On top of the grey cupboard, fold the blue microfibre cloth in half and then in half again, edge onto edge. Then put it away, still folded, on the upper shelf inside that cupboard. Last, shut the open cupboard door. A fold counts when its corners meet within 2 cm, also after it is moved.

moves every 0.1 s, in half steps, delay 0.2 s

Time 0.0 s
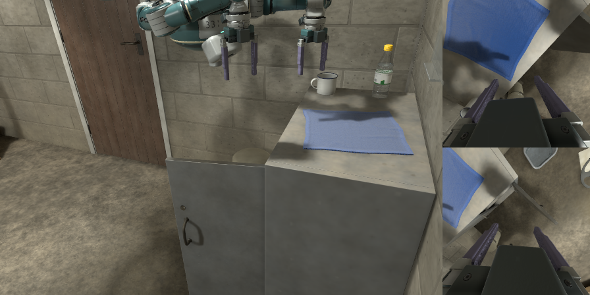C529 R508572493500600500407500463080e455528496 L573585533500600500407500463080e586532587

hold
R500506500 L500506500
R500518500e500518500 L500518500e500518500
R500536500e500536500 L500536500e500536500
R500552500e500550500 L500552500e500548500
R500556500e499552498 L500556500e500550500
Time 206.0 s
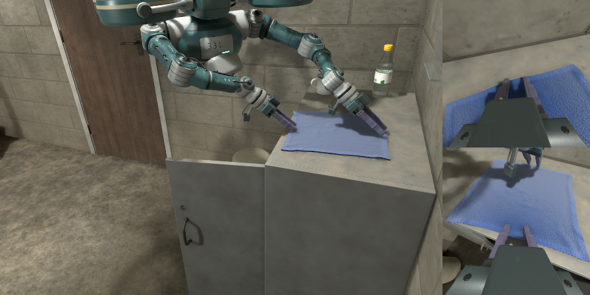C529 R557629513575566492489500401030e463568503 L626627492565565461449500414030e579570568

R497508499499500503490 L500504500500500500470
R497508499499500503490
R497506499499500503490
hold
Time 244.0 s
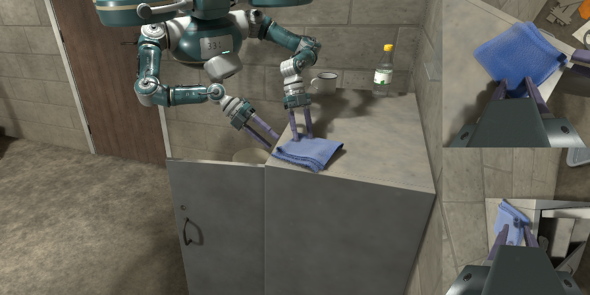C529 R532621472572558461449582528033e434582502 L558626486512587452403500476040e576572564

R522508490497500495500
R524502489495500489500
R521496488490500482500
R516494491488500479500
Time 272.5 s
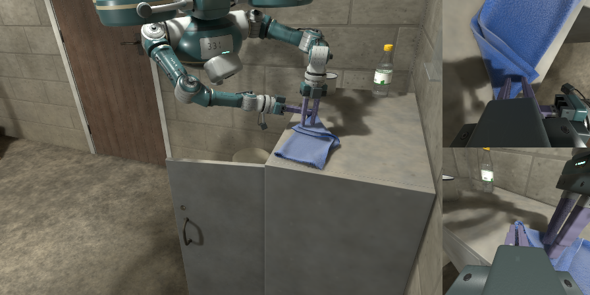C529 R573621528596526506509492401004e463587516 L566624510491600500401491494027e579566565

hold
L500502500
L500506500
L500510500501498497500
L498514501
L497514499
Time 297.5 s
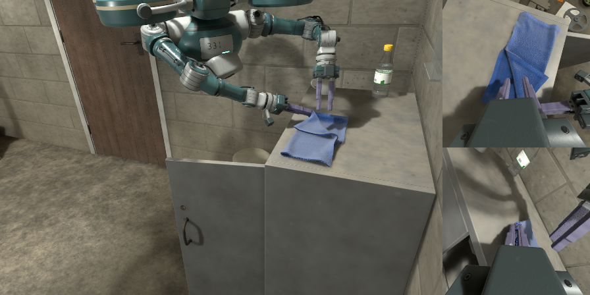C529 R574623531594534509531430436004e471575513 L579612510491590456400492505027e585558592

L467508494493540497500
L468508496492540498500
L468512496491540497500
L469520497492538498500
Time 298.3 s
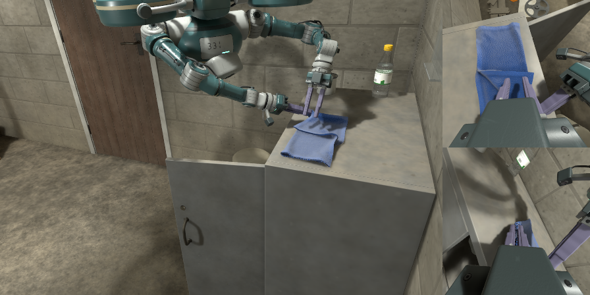C529 R574623531594534509531430436004e471575513 L567617508470586458417498555027e585562589

L493532500498508501500
L497522499
L500512500
hold
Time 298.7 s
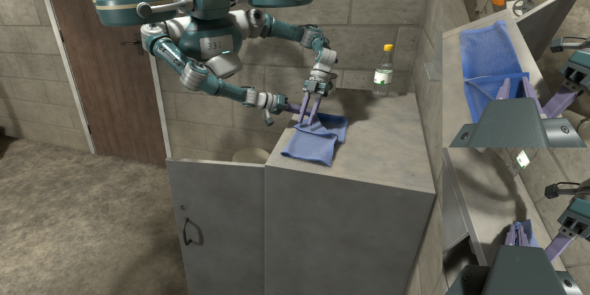C529 R574623531594534509531430436004e471575513 L563624508465584460425500566027e584566588

hold
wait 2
L500502500
L500504500
hold
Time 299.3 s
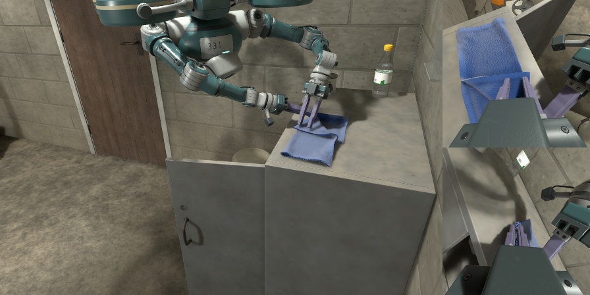C529 R574623531594534509531430436004e471575513 L563625508465585460425500566027e584566587

L500502500
L500502500
L500504500
hold
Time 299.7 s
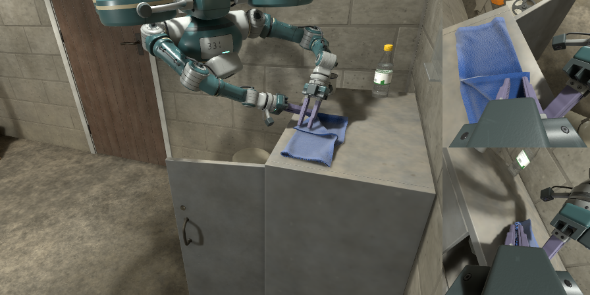C529 R574623531594534509531430436004e471575513 L563626508465585460425500566027e584566587

hold
L500502500
L500504500500500500490
L500504500500500500490
L500502500500500500490
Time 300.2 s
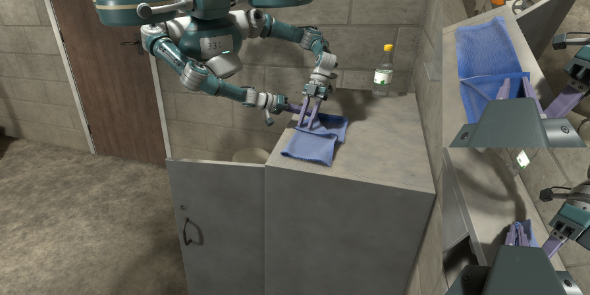C529 R574623531594534509531430436004e471575513 L563626508465585460425500566027e584567587

L500502500
L500504500500500500490
L500504500500500500492
L500504500500500500495
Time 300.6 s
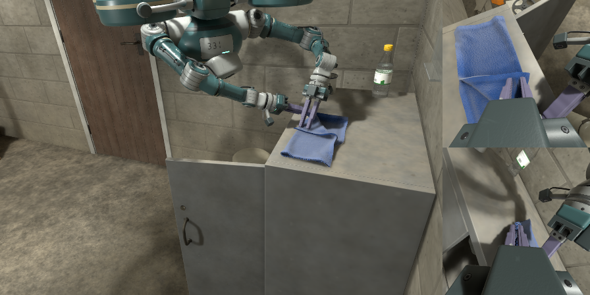C529 R574623531594534509531430436004e471575513 L563627508465585460425500566017e584567587

hold
hold
L500504500
hold
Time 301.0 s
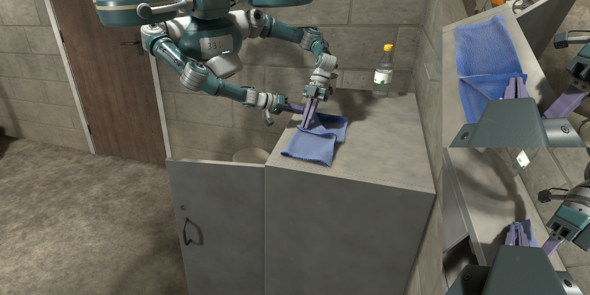C529 R574623531594534509531430436004e471575513 L563627508465584460425500566004e583567587

hold
hold
L498504501
hold
hold
L500504500
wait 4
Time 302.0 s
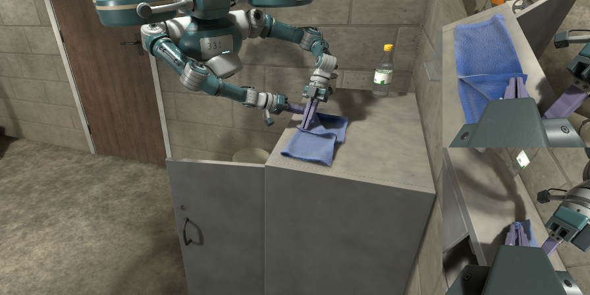C529 R574623531594534509531430436004e471575513 L563628508465584460425500566004e583567587

hold
hold
hold
L500506500
hold
L498504501
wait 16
L500506500
hold
L498504501
hold
hold
hold
hold
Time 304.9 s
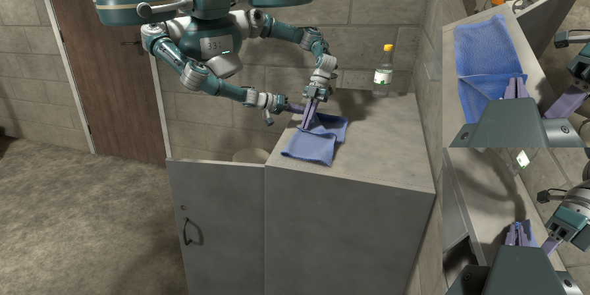C529 R574623531594534509531430436004e471575513 L563628508465584460425500566004e583567587

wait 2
L501496502502498499500
L504488502503494498500
L508472502505488497500
L511460502506484498500
L514454500506480501500
L516458501507476500500
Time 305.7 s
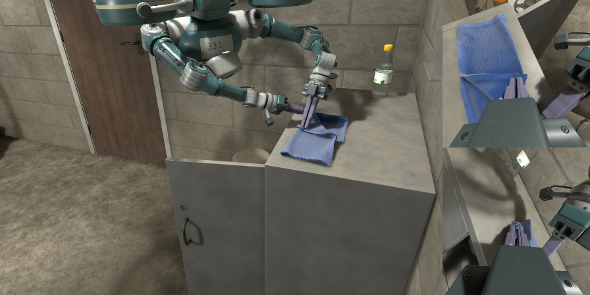C529 R574623531594534509531430436004e471575513 L564626509467586460422500563004e584566588

R500500500 L518464502508470502500
L521470502508464504500
L523474501509462506500
L523474501509462506500
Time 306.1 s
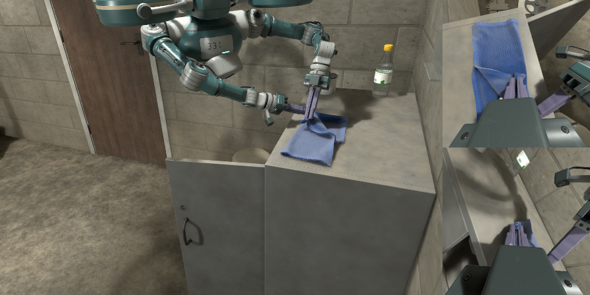C529 R574623531594534509531430436004e471575513 L567617509474587459413497550004e585562589

L523474501509462506500
L523476501508460504500
L524482503508460504500
L526488502508460504500
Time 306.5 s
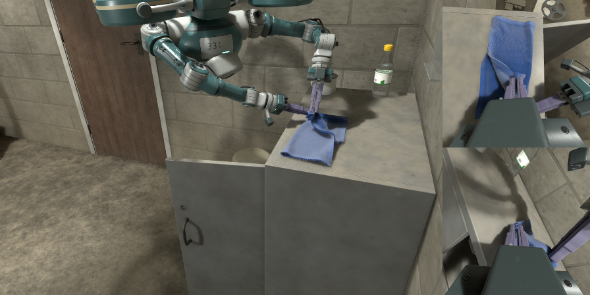C529 R574623531594534509531430436004e471575513 L571612509481589458404491526004e585560590

L527496503506460505500
L526502502505460504500
L527506503505462504500
L527508503505462504500
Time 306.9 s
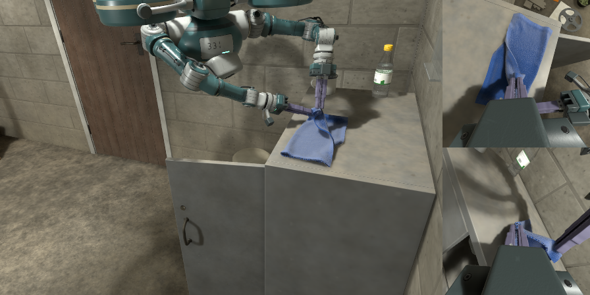C529 R574623531594534509531430436004e471575513 L576609510489590459401488499004e585559590

L527506503505460504500
L527506503505460504500
L528508505505460504500
L528512505505460504500
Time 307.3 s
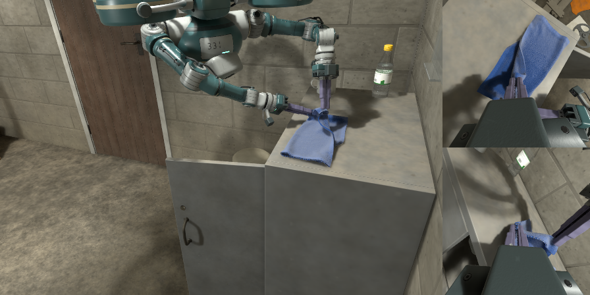C529 R574623531594534509531430436004e471575513 L581611510497592460405485473004e585559590

L528518505505460504500
L529524507505460504500
L530528508504460502500
L530532508504460502500
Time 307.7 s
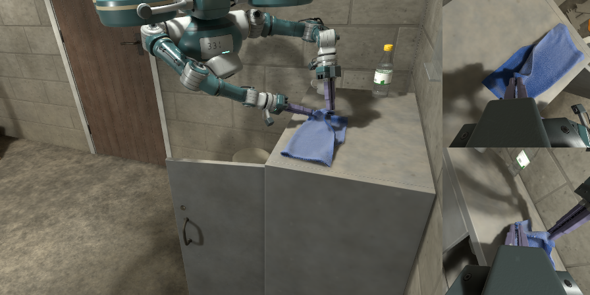C529 R574623531594534509531430436004e471575513 L587613511505593463416484448004e585560589

L530532508504460502500
L529530507504462502500
L525524507503470501500
L516516506503478501500
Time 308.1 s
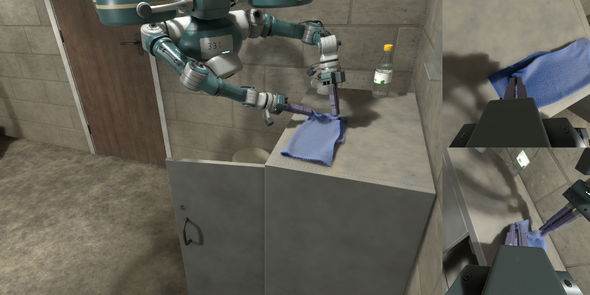C529 R574623531594534509531430436004e471575513 L592619513512594468433484427004e585562587

L508508504
hold
hold
hold
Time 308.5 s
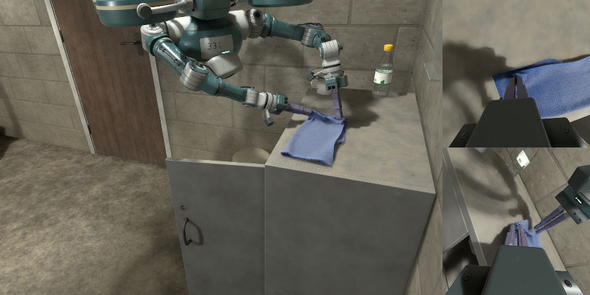C529 R574623531594534509531430436004e471575513 L596622514517595473446485417004e584564586

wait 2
L503502501500498500500
L506506501502496499500
L508512504502494499500
L510514508503492498500
L510512508
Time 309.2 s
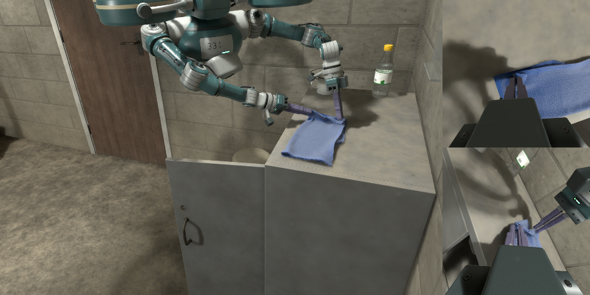C529 R574623531594534509531430436004e471575513 L597623514518595473448486416004e584564586

L508510504503494501511
hold
hold
hold
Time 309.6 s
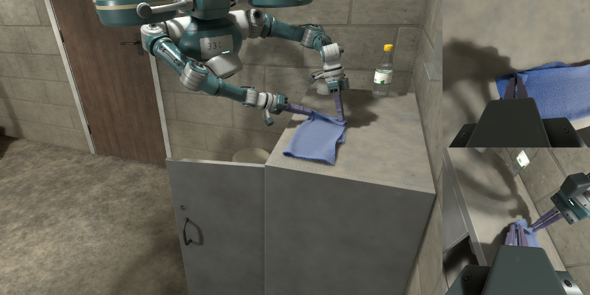C529 R574623531594534509531430436004e471575513 L598625515519595476451488414005e584565585

L500498500500500500525
L501492502
L502486503
L501488502
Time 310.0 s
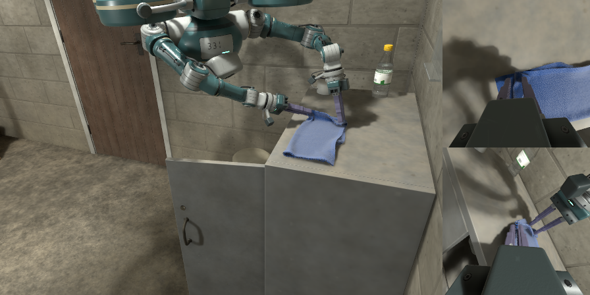C529 R574623531594534509531430436004e471575513 L598625515519595476451488413028e584565585

L500492500
L499488498
L497480495500500500490
L494468485e501490484
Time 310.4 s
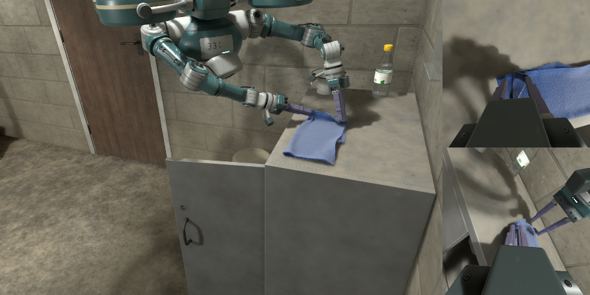C529 R574623531594534509531430436004e471575513 L599623516519595476451488413040e584564586

L490464475500500500480e500490476
L491470472
L491484477
L493494486
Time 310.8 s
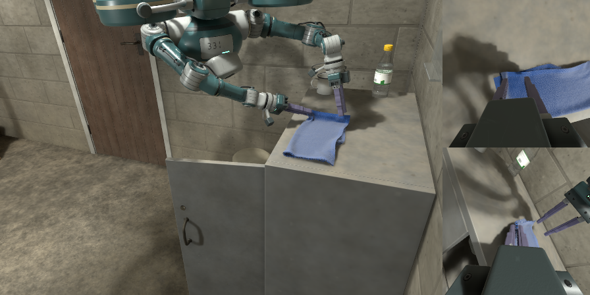C529 R574623531594534509531430436004e471575513 L597617512519595476451488413031e584563583

hold
hold
hold
hold
hold
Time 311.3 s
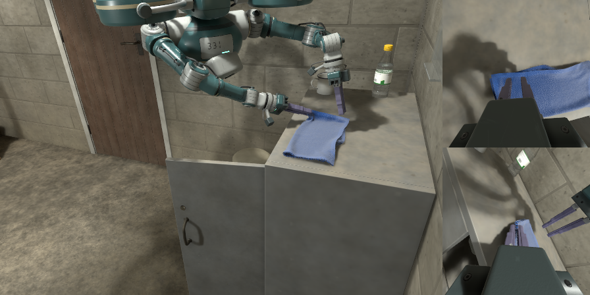C529 R574623531594534509531430436004e471575513 L596616510519595476451488413020e584563580

L502506506504500502503
L502512513509498506509
L504522527517496510500
L505528535525494515514
L503532537525494515500
L502534530522494514500
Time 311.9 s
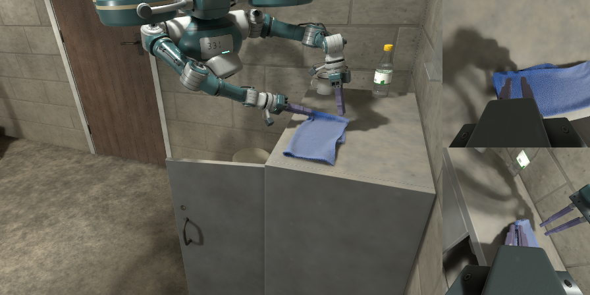C529 R574623531594534509531430436004e471575513 L597618512516597481453491412020e584563579

L502534520513496508500
L501534512508498504500
L501528504
L500520500
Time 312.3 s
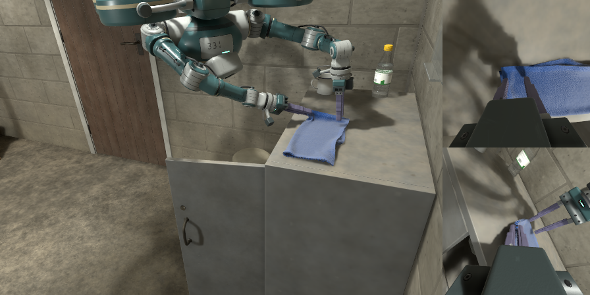C529 R574623531594534509531430436004e471575513 L597624518507600496457499410034e583565576

hold
hold
L500500500
hold
